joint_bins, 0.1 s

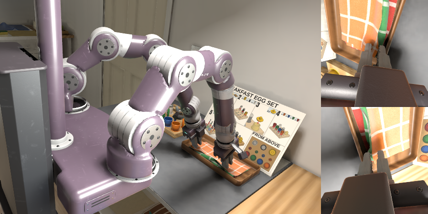R joints -3 36 45 74 -18 2 -70, 555 -170 862, 40 1 -92, 92 1 40, 14. L joints -26 44 36 67 -45 14 -22, 553 -4 863, 40 0 -92, -92 0 -40, 14. Torso joints 752. Base. Camera -264 -609 1474, 62 66 -42, 76 -64 11

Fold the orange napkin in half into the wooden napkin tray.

129 134 102 154 139 126 116 38 128 123 122 140 137 127 120 38 128 128 128 128
